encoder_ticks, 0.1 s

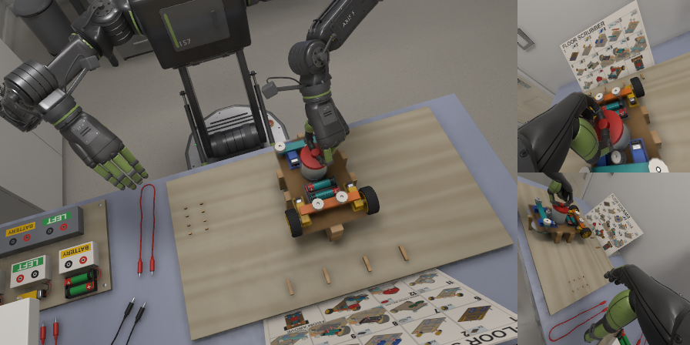R joints 82 51 -43 103 85 -95 13, 479 -228 1071, 0 0 -100, 82 57 0, 96, tips 15 -12 123, 21 106 124, 4 106 125, -13 107 122, -28 104 102. L joints 121 45 -115 106 73 -64 84, 551 184 985, 8 -16 -98, -97 -25 -3, 7, tips 17 -31 107, 19 -60 109, 7 -45 63, -11 -43 56, -22 -41 51. Torso joints 328. Base. Camera 930 26 1712, -46 2 -89, 26 96 -11
2983,2633,1563,3222,3016,963,2192,96,15,-12,123,21,106,124,4,106,125,-13,107,122,-28,104,102,3425,2561,743,3254,2880,1324,3003,7,17,-31,107,19,-60,109,7,-45,63,-11,-43,56,-22,-41,51,328,0,0,2048

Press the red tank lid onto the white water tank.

2984,2632,1562,3220,3015,963,2191,96,15,-12,123,21,106,124,4,106,125,-12,107,122,-28,104,102,3418,2560,740,3255,2872,1327,3009,0,18,-39,103,21,-47,101,7,-45,63,-11,-43,55,-22,-41,51,328,0,0,2048
